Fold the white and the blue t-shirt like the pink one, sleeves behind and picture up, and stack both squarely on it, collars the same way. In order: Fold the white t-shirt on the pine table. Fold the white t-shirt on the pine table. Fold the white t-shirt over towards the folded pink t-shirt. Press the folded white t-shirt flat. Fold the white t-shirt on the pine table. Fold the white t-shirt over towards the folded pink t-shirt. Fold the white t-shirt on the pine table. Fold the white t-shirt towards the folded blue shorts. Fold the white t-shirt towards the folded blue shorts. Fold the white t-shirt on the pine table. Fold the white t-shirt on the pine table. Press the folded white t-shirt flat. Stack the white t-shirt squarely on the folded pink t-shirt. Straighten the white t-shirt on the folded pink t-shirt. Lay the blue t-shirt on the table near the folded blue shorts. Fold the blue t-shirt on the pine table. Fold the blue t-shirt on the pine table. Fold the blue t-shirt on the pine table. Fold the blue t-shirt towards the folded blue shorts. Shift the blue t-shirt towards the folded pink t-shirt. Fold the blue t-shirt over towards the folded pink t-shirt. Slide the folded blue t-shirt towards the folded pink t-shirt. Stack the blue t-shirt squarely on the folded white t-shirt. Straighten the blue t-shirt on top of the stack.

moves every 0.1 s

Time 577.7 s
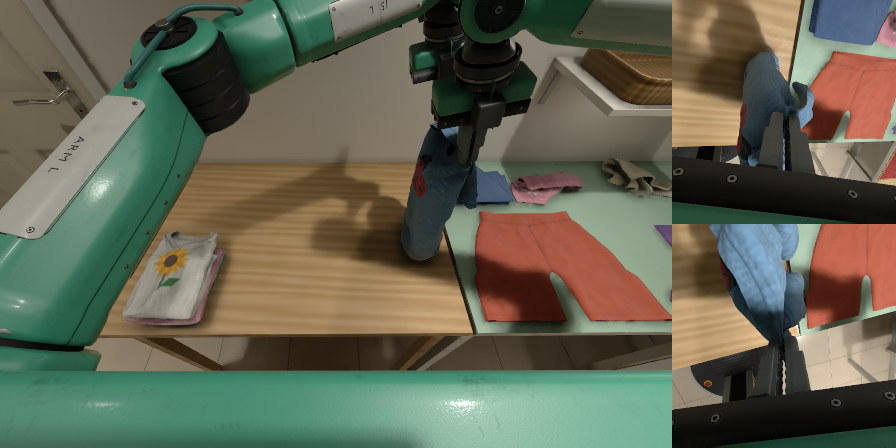C553 R554573339524597504597476502004e628521305 L553576374524597498597476499003e459539329 E500553

R478507499 L477508499499501500500
R473509499 L473511499
R472511499500501499500 L472512498
R474512498 L473513498
R475514498 L474514498
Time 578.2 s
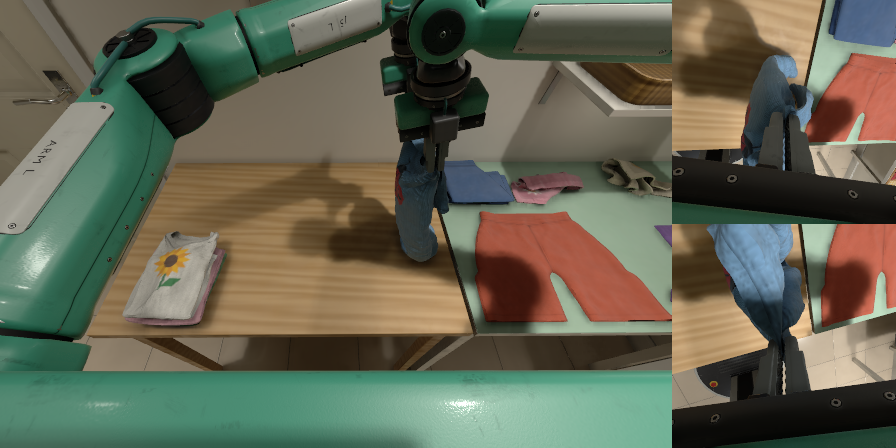C553 R542578339525597504597475501004e618521313 L541582374524597497597476499003e446542331 E500553

R475516498 L476516498
R476517498e478504515 L476518498
R477518499e478504514 L476519498500500499500
R478519499 L477519498
R478520499500500499500 L478519499
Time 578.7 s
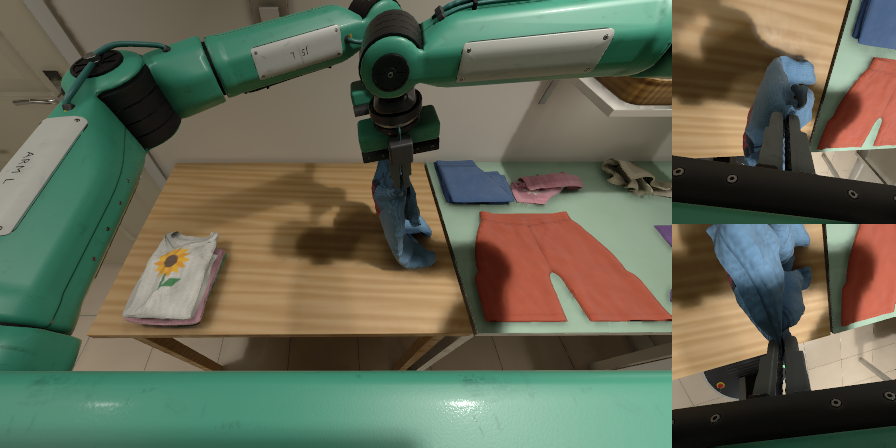C553 R530588338525597504597475502004e607523320 L529592373525597497597475499003e432548332 E500553

R479520499 L479519499
R479520499 L478520498500500499500
R479519498 L478519498
R478519498500500499500 L478519499
R479519499 L479519499500501499500
